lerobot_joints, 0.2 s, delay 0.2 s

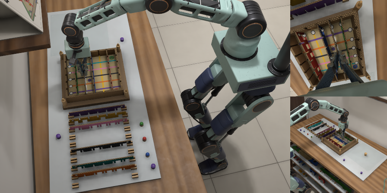R joints 7 63 -10 59 11 59 75, 666 -142 77, 0 0 -100, 100 -5 0, 3. Torso joints 381. Base. Camera 602 793 1231, -12 -54 -83, -97 22 0
{"j1.pos": 7.5, "j2.pos": 63.0, "j3.pos": -10.4, "j4.pos": 59.1, "j5.pos": 10.7, "j6.pos": 58.7, "j7.pos": 75.2, "grip.pos": 2, "t1.pos": 381.3, "forward.pos": 0.0, "left.pos": 0.0, "turn_left.pos": 0.0}

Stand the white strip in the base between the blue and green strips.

{"j1.pos": 7.5, "j2.pos": 64.0, "j3.pos": -10.3, "j4.pos": 58.9, "j5.pos": 10.8, "j6.pos": 57.8, "j7.pos": 75.2, "grip.pos": 0, "t1.pos": 381.3, "forward.pos": 0.0, "left.pos": 0.1, "turn_left.pos": 0.0}
